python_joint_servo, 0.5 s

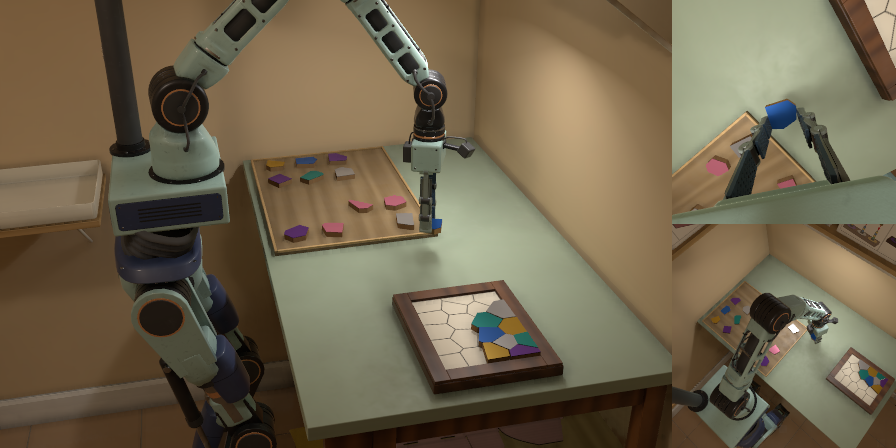R joints -4 41 -11 104 12 35 10, 518 -43 92, 0 0 -100, -42 -91 0, 46. Torso joints 412. Base. Camera 39 -1551 907, 16 87 -47, 98 -20 -3
arm.servo_j([-0.064, 0.716, -0.192, 1.824, 0.211, 0.619, 0.176])
arm.gripper.move(0.046)
torso.move(0.412)
base.move(0.000, 0.000, 0.000)

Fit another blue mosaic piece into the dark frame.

arm.servo_j([0.197, 0.801, -0.236, 1.663, 0.251, 0.703, 0.096])
arm.gripper.move(0.041)
